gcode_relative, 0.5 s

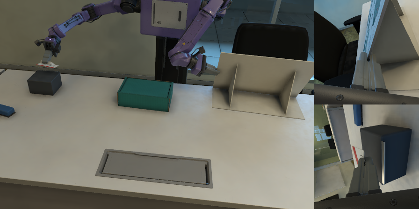R 545 -542 856, 90 13 -41, -39 -13 -91, 0. L 439 301 875, -26 89 -37, 86 5 -50, 3. Base. Camera 1714 274 1483, -82 -16 -55, -22 97 4

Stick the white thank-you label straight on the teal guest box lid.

T1 G91 G1 X0.0 Y0.0 Z0.0 A0.0 B0.0 C0.0 S0.0
T2 G91 G1 X0.3 Y-9.0 Z-0.1 A-0.2 B-0.3 C0.5 S0.0
